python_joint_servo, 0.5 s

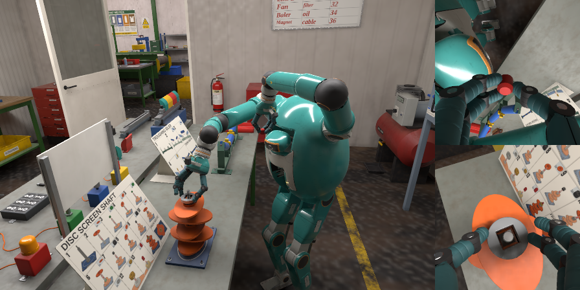R joints 93 12 -54 58 52 -73 120, 644 116 1017, 53 23 -82, 49 -87 7, 55, tips 0 -34 146, 12 43 147, -12 34 147. L joints 127 60 -72 128 130 -70 -94, 238 9 1157, -5 -29 -96, 98 -19 0, 11, tips 0 14 145, 12 -15 146, -12 -13 146. Torso joints 478. Base. Camera 956 964 1580, -43 -82 -38, -88 47 -4
right.servo_j([1.622, 0.218, -0.942, 1.013, 0.899, -1.282, 2.103])
right.gripper.move(0.055)
right.move_thumb(0.000, -0.034, 0.146)
right.move_index(0.012, 0.043, 0.147)
right.move_middle(-0.012, 0.034, 0.147)
left.servo_j([2.221, 1.049, -1.258, 2.242, 2.262, -1.220, -1.649])
left.gripper.move(0.011)
left.move_thumb(0.000, 0.014, 0.145)
left.move_index(0.012, -0.015, 0.146)
left.move_middle(-0.012, -0.013, 0.146)
torso.move(0.478)
base.move(0.000, 0.000, 0.000)

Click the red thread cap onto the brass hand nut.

right.servo_j([1.608, 0.214, -0.946, 1.012, 0.889, -1.272, 2.105])
right.gripper.move(0.040)
right.move_thumb(0.000, -0.030, 0.145)
right.move_index(0.012, 0.042, 0.147)
right.move_middle(-0.012, 0.027, 0.147)
left.servo_j([2.220, 1.048, -1.259, 2.242, 2.261, -1.220, -1.649])
left.gripper.move(0.000)
left.move_thumb(0.000, 0.000, 0.140)
left.move_index(0.012, -0.003, 0.142)
left.move_middle(-0.012, -0.002, 0.142)
